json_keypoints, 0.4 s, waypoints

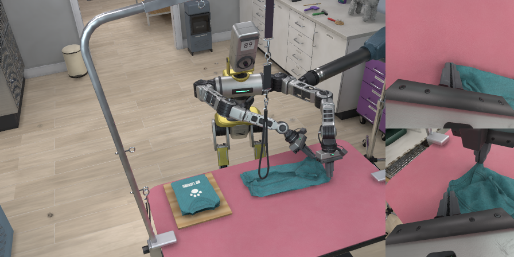R 501 288 947, 40 67 -62, 87 -49 3, 3. L 641 328 944, 31 4 -95, 24 -97 3, 2. Base. Camera 1963 -279 2189, -82 -1 -57, 5 100 -8
{"right": {"points": [452.4, 207.1, 1021.4, 490.4, 293.8, 946.7, 510.6, 282.5, 947.5]}, "left": {"points": [604.3, 322.6, 1057.8, 643.9, 316.8, 944.2, 638.7, 338.3, 943.4]}, "base": [0.0, 0.0, 0.000]}

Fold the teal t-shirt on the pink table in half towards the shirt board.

{"right": {"points": [453.0, 184.0, 1052.3, 495.1, 268.6, 977.7, 512.0, 257.9, 977.8]}, "left": {"points": [605.1, 296.1, 1086.9, 645.8, 291.5, 973.6, 641.0, 311.4, 973.0]}}
